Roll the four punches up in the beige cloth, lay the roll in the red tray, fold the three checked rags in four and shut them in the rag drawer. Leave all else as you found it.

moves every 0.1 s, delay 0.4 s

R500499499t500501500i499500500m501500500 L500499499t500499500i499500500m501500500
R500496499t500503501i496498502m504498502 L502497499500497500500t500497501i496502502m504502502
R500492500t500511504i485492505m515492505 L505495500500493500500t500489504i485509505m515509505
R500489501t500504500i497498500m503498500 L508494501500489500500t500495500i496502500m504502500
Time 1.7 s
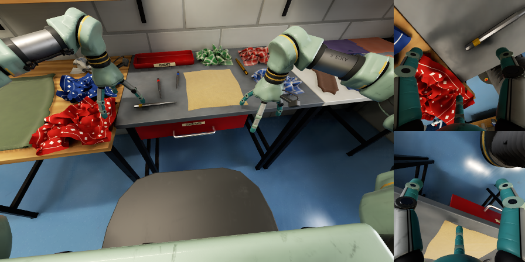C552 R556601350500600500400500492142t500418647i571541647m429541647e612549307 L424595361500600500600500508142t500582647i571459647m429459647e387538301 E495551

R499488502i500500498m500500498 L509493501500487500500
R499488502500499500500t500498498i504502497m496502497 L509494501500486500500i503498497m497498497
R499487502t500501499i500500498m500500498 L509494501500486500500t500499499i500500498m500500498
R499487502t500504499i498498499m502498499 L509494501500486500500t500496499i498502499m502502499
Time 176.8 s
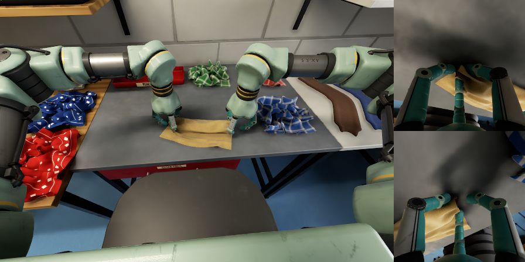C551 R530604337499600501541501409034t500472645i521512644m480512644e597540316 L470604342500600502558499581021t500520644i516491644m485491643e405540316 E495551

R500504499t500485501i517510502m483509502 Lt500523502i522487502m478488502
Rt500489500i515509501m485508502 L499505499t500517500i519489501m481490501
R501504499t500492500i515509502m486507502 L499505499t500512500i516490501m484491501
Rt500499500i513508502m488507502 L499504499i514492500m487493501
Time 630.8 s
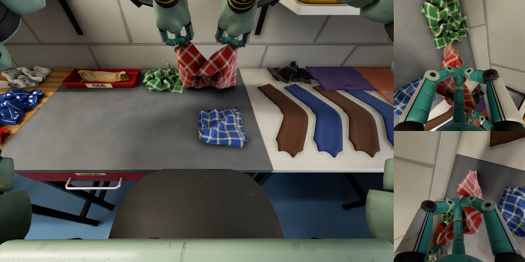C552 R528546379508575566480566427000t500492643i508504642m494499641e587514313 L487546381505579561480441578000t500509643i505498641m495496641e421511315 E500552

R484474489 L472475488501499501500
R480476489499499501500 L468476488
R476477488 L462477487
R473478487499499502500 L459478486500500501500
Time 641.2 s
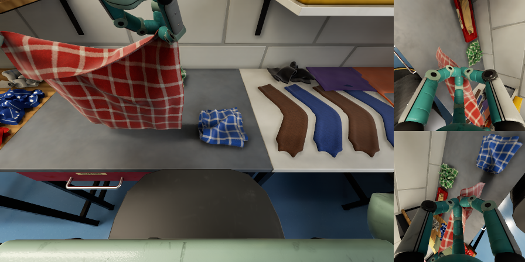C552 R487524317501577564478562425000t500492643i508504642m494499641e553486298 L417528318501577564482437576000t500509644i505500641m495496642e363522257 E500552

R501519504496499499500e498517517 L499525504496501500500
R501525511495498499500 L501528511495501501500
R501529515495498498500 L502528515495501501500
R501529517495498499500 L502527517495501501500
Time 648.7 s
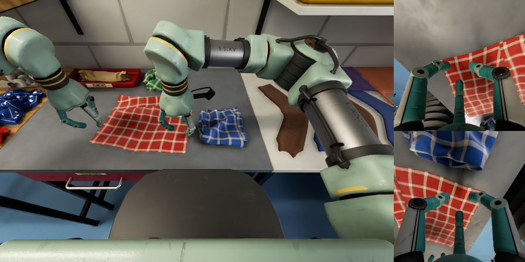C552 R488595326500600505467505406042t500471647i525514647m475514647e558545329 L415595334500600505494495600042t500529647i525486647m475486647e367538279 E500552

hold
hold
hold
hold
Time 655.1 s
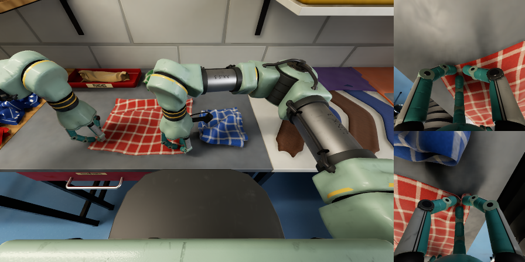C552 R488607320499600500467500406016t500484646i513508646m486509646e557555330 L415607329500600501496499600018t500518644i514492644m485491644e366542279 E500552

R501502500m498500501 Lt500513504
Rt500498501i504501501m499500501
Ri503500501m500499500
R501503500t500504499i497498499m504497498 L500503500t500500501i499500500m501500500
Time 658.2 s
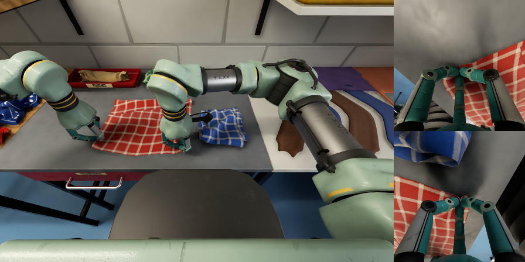C552 R487607320499600500466500406002t500490644i507505644m492505644e557555329 L414607330500600501496499600001t500509642i508496642m493496642e366542279 E500552

Rt500520487i478484480m525485479 L501503499t500482489i477512481m523512481
Rt500521486i477483478m526484477 Lt500481488i475513480m524513479
Rt500522486i476483478m527484477 Lm525513479
hold
R501503499
L500502498
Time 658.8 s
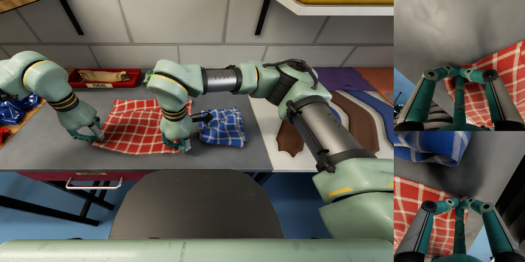C552 R487607320499600500467500406000t500492644i504506643m493505644e557555330 L414607330500600501496499600000t500507642i507497642m494497642e366542279 E500552

Lm525514479
hold
L501503499
hold
hold
Li475514479
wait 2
R501488501501500500500 L500487499501500500500
R501474504503500499500 L500472499502500499500
R501461506504500499500 L500459500504500499500t500483489
R502457506505500499500 L500455500505500499500i477512481
R502457506506500499500m527483476 L500456500506500500500t500483489
R501464505506500499500 L500464500505500500500t500505505i503497505m497498505
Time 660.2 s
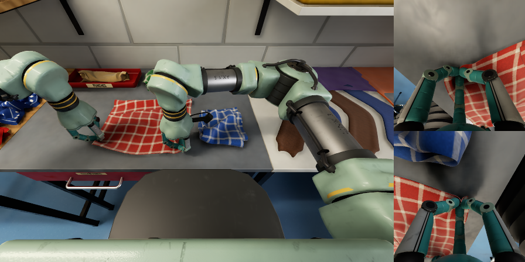C552 R488606320499600501466500406000t500492644i504507643m493505644e557553330 L414606330500600501496499600000t500505641i507499642m494499642e365541279 E500552

R501477503 L501477500
Lt500502503i500498503m499500503
L501495500501500500500t500497501i497500501m503502501
Lt500495500i496502500m504502500
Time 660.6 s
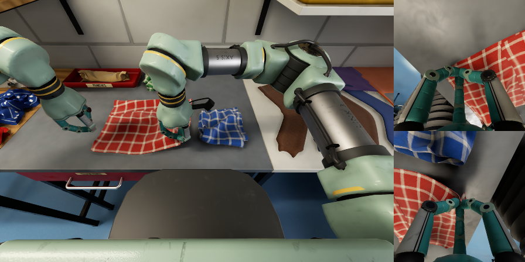C552 R488593323501600507467507406000t500492644i504507643m493505644e556541328 L414592330501600507496493600000t500506642i506498642m495497643e365537275 E500552

L501498499m503502498
Lt500495498i494503497m507504496
Li494504496
L502499498i494503497
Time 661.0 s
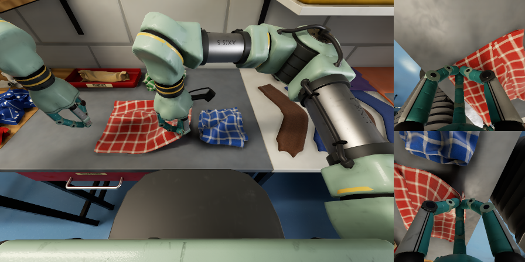C552 R488589324501600509467509406000t500492644i504507643m493505644e556539328 L414589330501600509496491600001t500508647i508496647m493496648e365536275 E500552

L505502495499498500500t500499498i498501498m503502498
L508505491497496500500t500502499i501499499m499500499
L510507489496495500500t500508499i507496499m493496499
L510508488496495500500t500504500i504498500m496498500
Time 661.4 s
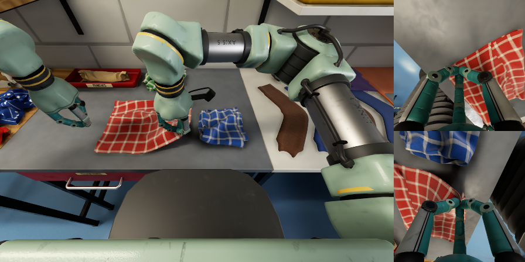C552 R488589323501600509467509406000t500492644i504507643m493505644e556539328 L414589330501600509496491599000t500507647i507496647m494496647e365536275 E500552

L510509489497495500500t500509500i508495500m491495500
L509509490497495500500t500505500i505497500m495497500
L508509490497495501500t500508500i507496500m493496500
L508509491497496501500t500504500i504498500
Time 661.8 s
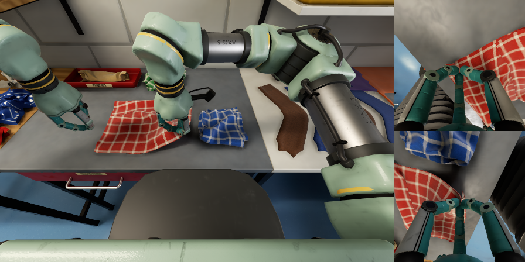C552 R488589323501600509467509406000t500492644i504507643m493505644e556539328 L417591327501600506491494599009t500513646i511494646m490494646e365537276 E500552

L507509491498496500500t500506500i506497500m494497500
L507509493498497500500t500505500i505497500m495497500
L506509493499497500500t500506500i505497500m495497500
L505509494499497500500t500505500i505497500m495497500
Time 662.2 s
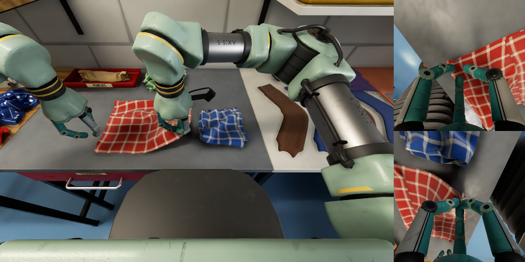C552 R488589323501600509467509406000t500492644i504507643m493505644e556539328 L419594324500600502486498599024t500520646i517490646m483490647e366538277 E500552

L504509495t500505500i505497500m495497500
L504509496499498500500
L503510497499498500500
L503510497t500501500
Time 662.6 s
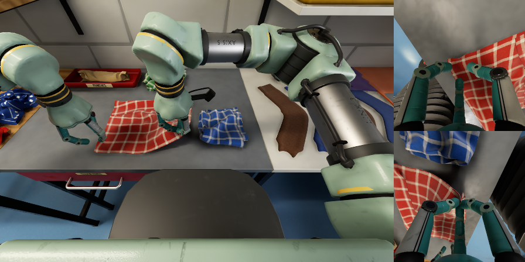C552 R488589323501600509467509406000t500492644i504507643m493505644e556539328 L421598322500600501482499598037t500527646i523487646m477487647e366539278 E500552

L502509497500498500500
L502509497
L502509498
L501509499
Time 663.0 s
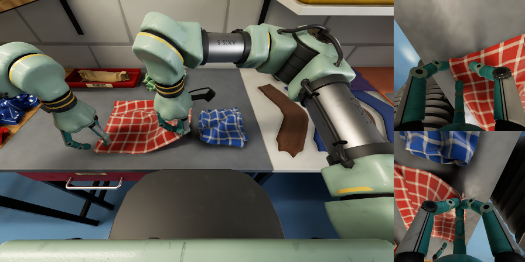C552 R488589323501600509467509406000t500492644i504507643m493505644e556539328 L422601321500600500480500598044t500530646i526485646m474485647e366541279 E500552

L501506499
hold
hold
hold
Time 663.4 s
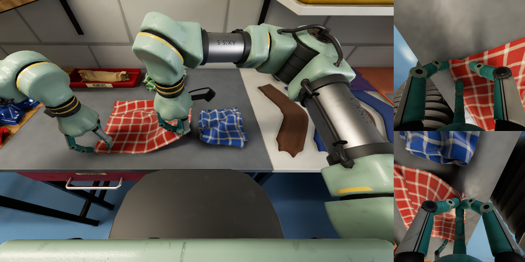C552 R488589323501600509467509406000t500492644i504507643m493505644e556539328 L422605321500600500479500598045t500530646i527485646m474485647e366542279 E500552

hold
L501500499
L501501499
L501503499
L501503499
L501504499
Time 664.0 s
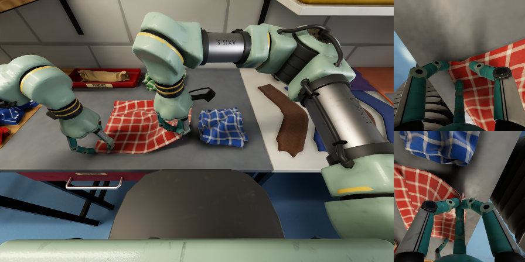C552 R488589323501600509467509406000t500492644i504507643m493505644e556539328 L422606321500600500479500598045t500530646i527485646m474485647e366543279 E500552

hold
L500503499i500500501m499500501
Lt500500501m500500501
Lt500496499i495503499m505503499
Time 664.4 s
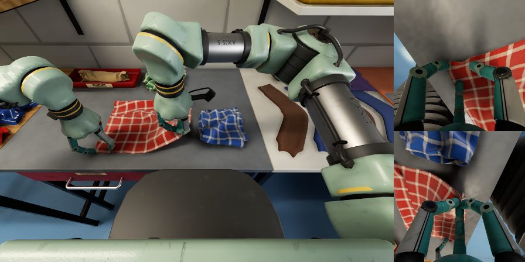C552 R488589323501600509467509406000t500492644i504507643m493505644e556539328 L422606321500600500479500598044t500530646i527485646m474485646e366543279 E500552

Lt500488496i485508494m514509494
Lt500483493i479512490m521513490
Lt500486495i483510492m517510492
Li491506496m510506496
L501500499t500499501i500500502m501500501
L501501499t500502503i503498504m498498503
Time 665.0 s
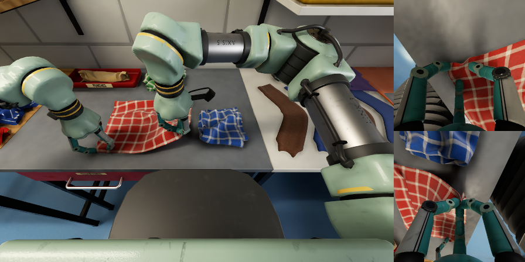C552 R488589324501600509467509406000t500492644i504507643m493505644e556539328 L422607321500600500479500598027t500523644i518489643m482490643e366543280 E500552

Lt500503503i505497504m496497504
L501502499t500504503i505497504m496497504
L501503499i504497503m496497504
Lt500505503i503498502m496497503
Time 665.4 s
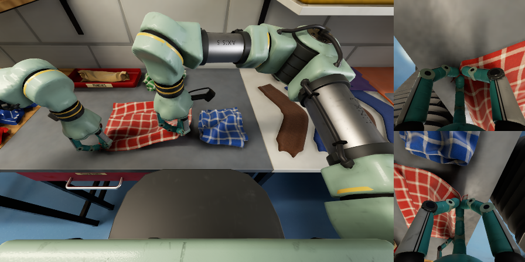C552 R488589323501600509467509406000t500492644i504507643m493505644e556539328 L422608321500600500479500598007t500514641i509495640m491496640e366544279 E500552

L500503499i503498502
Lt500505503i504497502m495497503
Lt500508503i506496502m492496503
Lt500510504i507495503m491495504
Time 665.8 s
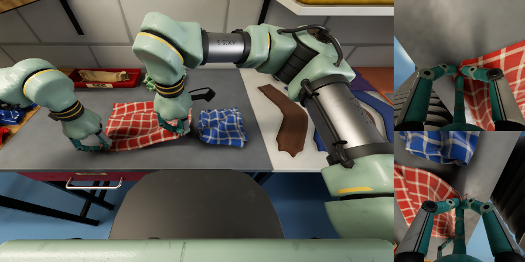C552 R488589324501600509466509406000t500492644i504507643m493505644e556539328 L422607321500600500479500598013t500515643i514493644m489493643e366544280 E500552

L500502498i507496503m491495504
Lt500510504i507496503m490494504
Lt500508504m492495504
Lt500508503m492495503
Lt500505503i503498502m495497503
L501503499t500498500i495503498m503502499
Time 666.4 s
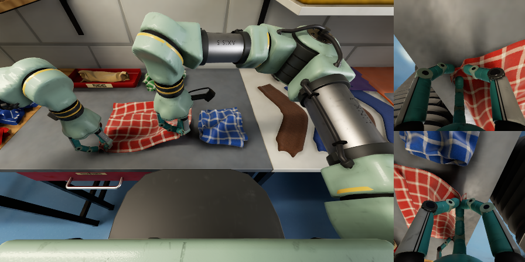C552 R488589324501600509467509406000t500492644i504507643m493505644e556539328 L422607321500600500479500598022t500519645i518490645m484491645e365543280 E500552

Lt500489496i484509493m514508494
Lt500482491i475514485m523513486
Lt500484492
Lt500487494i485509490m516509490
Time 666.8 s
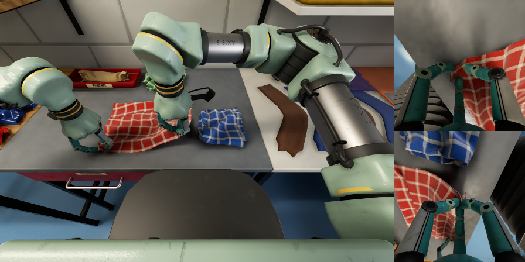C552 R488589324501600509467509406000t500492644i504507643m493505644e556539328 L422607321500600501479500598026t500520646i519489646m483490645e365543280 E500552

L500501498t500489495i487507492m514508492
L500502498t500491496i489507494m513507493
Lt500492496i490506494m512506494
L500503498t500494498i492505496m509504496
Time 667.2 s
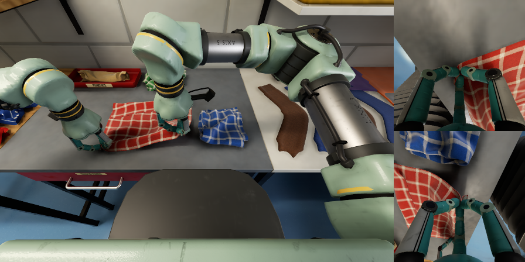C552 R488589323501600509467509406000t500492644i504507643m493505644e556539328 L422607321500600500479500598004t500512642i508495641m491496641e366543279 E500552

Lt500495498i493505496m508503496
Lt500488494i485509490m516508490
Lt500487493i484510489m517509489
Lt500481489i477513482m523512482
Li477514481m524513481
Lt500481488i477514481
Lm524512481
hold
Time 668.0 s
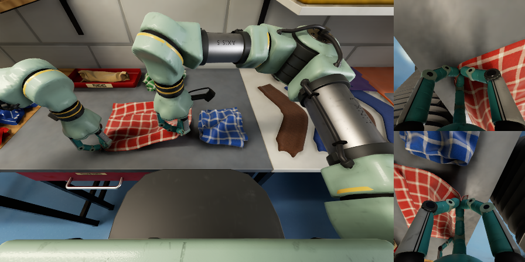C552 R488589324501600509467509406000t500492644i504507643m493505644e556539328 L422607321500600500479500598003t500511643i508495642m492497642e366544280 E500552

Li477515481
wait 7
R502498499 L497489500500500500500
R502497499500500501500 L494476502501500500500
R503496499 L492465504503501500500
R503495498 L492461504504501500500t500482489i477515481
R503495498 L493461504504501501500
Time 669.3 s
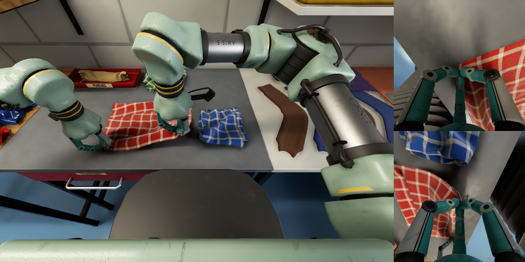C552 R488589324501600509467509406000t500492644i504507643m493505644e556539328 L422607321500600500479500598002t500510642i507495642m492498641e366544279 E500552

R502494498 L493462505505500501500
R502493499 L494462505505500501500m525510482
R502490500501500500500 L494462505506500500500i477516480m525510481
R502484501503500500500 L495461505507501500500t500483489
